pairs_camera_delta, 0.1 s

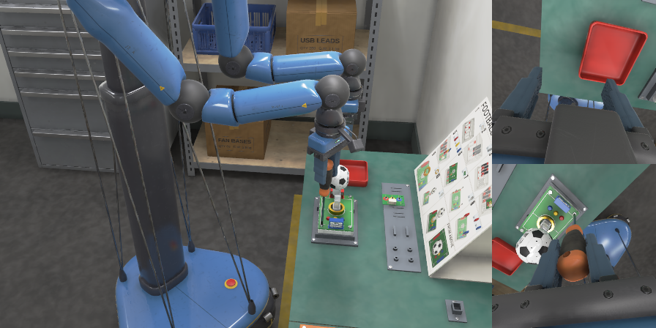R 192 24 1359, 2 80 60, -71 43 -55, 33. L 295 -95 1668, 3 80 60, -14 60 -79, 82. Base. Camera 1045, -3 -80 -60

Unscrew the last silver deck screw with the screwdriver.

R: position x=+0 y=+1 z=+1 rotation rx=+0.1 ry=+0.9 rz=+0.5 grip=-33 | L: position x=+1 y=+1 z=+0 rotation rx=+0.0 ry=+0.0 rz=+0.0 | base forward=+0 left=+0 turn_left=+0.0
